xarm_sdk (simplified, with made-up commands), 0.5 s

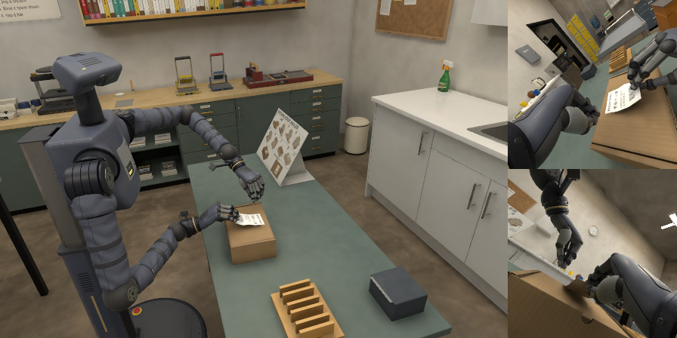R 457 -28 924, 91 5 -42, 42 3 91, 0, tips 15 39 124, 21 51 125, 4 52 125, -12 50 121, -28 49 109. L 542 48 935, 17 -30 -94, -49 80 -34, 0, tips 12 -44 123, 21 -50 126, 4 -52 126, -13 -51 122, -27 -53 109. Base. Camera 395 -1054 1664, 12 87 -47, 98 -17 -6
right.set_servo_cartesian([457.3, -28.1, 924.1, 114.7, 0.2, 93.2])
right.set_gripper_position(0)
right.move_thumb(15.2, 39.5, 124.0)
right.move_index(20.8, 50.6, 125.2)
right.move_middle(4.0, 52.4, 124.6)
right.move_ring(-12.2, 49.6, 120.9)
right.move_little(-27.9, 48.8, 109.1)
left.set_servo_cartesian([542.1, 47.7, 935.3, -159.9, -0.3, -148.9])
left.set_gripper_position(0)
left.move_thumb(12.2, -43.6, 122.6)
left.move_index(21.2, -50.3, 125.5)
left.move_middle(4.2, -51.9, 126.2)
left.move_ring(-12.7, -50.8, 122.1)
left.move_little(-27.3, -53.2, 109.2)
base.move(0.0, 0.0, 0.0)

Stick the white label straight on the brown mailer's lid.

right.set_servo_cartesian([461.1, -24.6, 924.5, 114.7, 0.2, 90.9])
right.move_thumb(15.4, 46.5, 122.1)
right.move_index(20.8, 47.6, 124.2)
right.move_middle(4.0, 49.4, 122.6)
right.move_ring(-12.1, 50.2, 121.5)
right.move_little(-27.9, 48.7, 109.1)
left.set_servo_cartesian([545.3, -16.7, 909.6, -159.9, -0.3, -148.9])
left.move_thumb(14.2, -42.6, 122.6)
left.move_index(21.3, -49.5, 124.7)
left.move_middle(3.6, -49.0, 124.5)
base.move(-0.1, 0.0, 0.0)
